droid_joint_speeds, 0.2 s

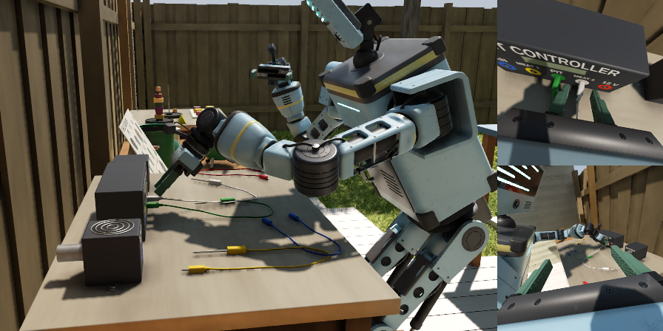R joints 40 45 50 127 -48 87 -24, 325 -340 1157, 35 93 -7, 93 -35 6, 110. L joints 101 24 -68 86 -143 79 57, 702 123 918, 67 1 -74, 0 -100 -1, 40. Torso joints 373. Base. Camera 688 1341 1281, -17 -96 -25, -99 17 0

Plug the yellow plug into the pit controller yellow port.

[0.00, 0.00, -0.01, 0.00, -0.01, -0.01, 0.00, 0.00, -0.03, 0.46, 0.14, 0.51, 0.16, 0.14, -0.05, 0.64, 0.000, 0.000, 0.000, 0.00]
